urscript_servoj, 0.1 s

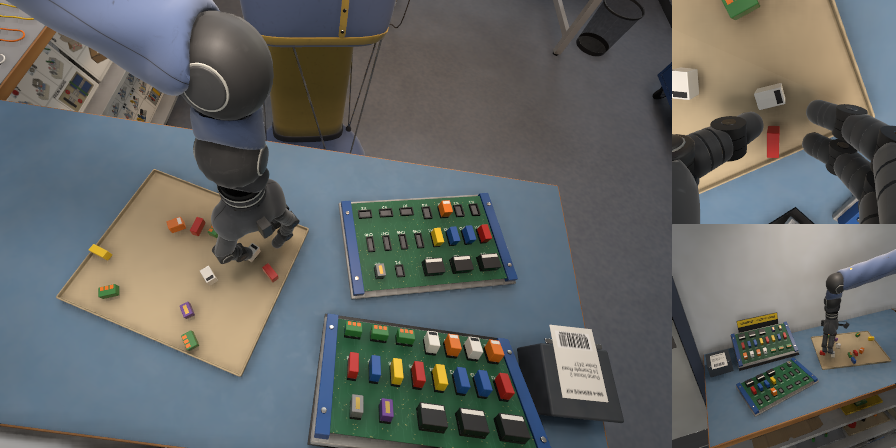R joints 117 33 -118 108 -71 17 40, 741 -170 74, 0 0 -100, -53 85 0, 34, tips 0 -29 177, 15 28 178, -15 27 178. Torso joints 592. Camera 986 -112 657, -42 13 -90, 12 99 9
servoj([2.0418, 0.5841, -2.0654, 1.8863, -1.2402, 0.2991, 0.6953])
rq_move(198)
set_thumb([0.000, -0.029, 0.177])
set_index([0.015, 0.028, 0.178])
set_middle([-0.015, 0.027, 0.178])
set_torso([0.592])

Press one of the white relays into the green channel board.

servoj([2.0352, 0.6010, -2.0734, 1.8872, -1.2451, 0.2793, 0.7027])
set_thumb([0.000, -0.029, 0.176])
set_middle([-0.015, 0.028, 0.178])
